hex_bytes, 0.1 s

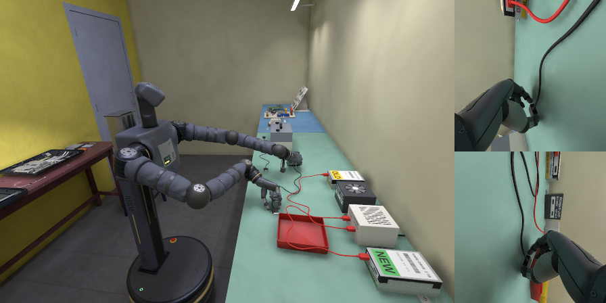R 168 613 844, 5 69 -72, 100 0 7, 16, tips 15 25 125, 15 68 126, 6 43 74, -10 41 66, -21 39 59. L 369 614 1255, 8 70 71, -99 0 11, 16, tips 15 -25 124, 15 -69 126, 7 -44 75, -10 -40 66, -21 -39 59. Base. Camera 627, -2 37 93, 100 6 0

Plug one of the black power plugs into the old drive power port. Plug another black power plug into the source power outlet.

800800800800800800E9A8008268008027D9800800800800800800800800800800800800800800800800E378007E6806801824800800800800800800800800800800800800800
